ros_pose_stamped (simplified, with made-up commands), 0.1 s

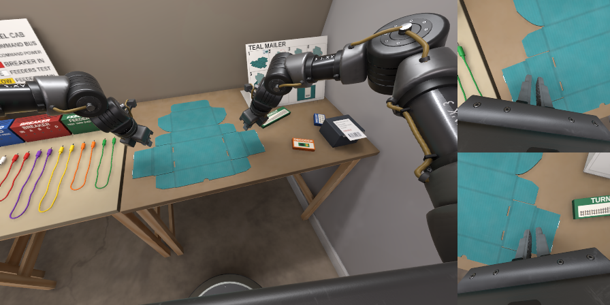R 676 -146 98, 33 18 -93, 58 -82 5, 11. L 632 243 95, 36 -10 -93, -38 -92 -5, 11. Base. Camera 127 -8 611, 63 -7 -77, -11 -99 0
right_pose: {position: {x: 0.6760, y: -0.1459, z: 0.0980}, orientation: {x: -0.934, y: -0.301, z: -0.189, w: 0.035}}
right_gripper: {position: 0.0106}
left_pose: {position: {x: 0.6315, y: 0.2428, z: 0.0950}, orientation: {x: 0.962, y: -0.195, z: 0.192, w: 0.014}}
left_gripper: {position: 0.0111}
base: {forward: 0.0000, left: 0.0000, turn_left: 0.000}

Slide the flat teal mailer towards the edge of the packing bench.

right_pose: {position: {x: 0.7275, y: -0.1422, z: 0.0706}, orientation: {x: -0.949, y: -0.218, z: -0.223, w: 0.037}}
right_gripper: {position: 0.0004}
left_pose: {position: {x: 0.6735, y: 0.2627, z: 0.0702}, orientation: {x: 0.967, y: -0.120, z: 0.223, w: 0.015}}
left_gripper: {position: 0.0000}
base: {forward: -0.0002, left: 0.0000, turn_left: -0.001}
